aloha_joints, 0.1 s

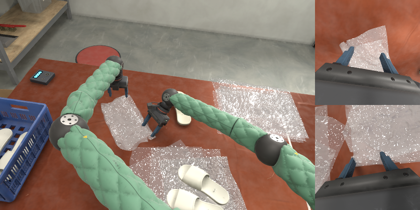R joints 73 -21 -87 36 108 -74 -83, 757 479 17, -39 43 -81, 73 69 1, 72. L joints 88 57 -101 62 96 -74 9, 908 672 88, 7 -3 -100, 8 -100 4, 77. Torso joints 491. Camera -11 397 1004, 69 4 -72, 13 -99 7
[1.539, 0.996, -1.760, 1.087, 1.675, -1.295, 0.157, 0.70, 1.266, -0.368, -1.521, 0.630, 1.890, -1.298, -1.451, 0.65, 0.491]

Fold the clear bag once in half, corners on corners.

[1.536, 0.964, -1.763, 1.036, 1.668, -1.313, 0.192, 0.70, 1.264, -0.373, -1.525, 0.619, 1.889, -1.304, -1.447, 0.65, 0.491]
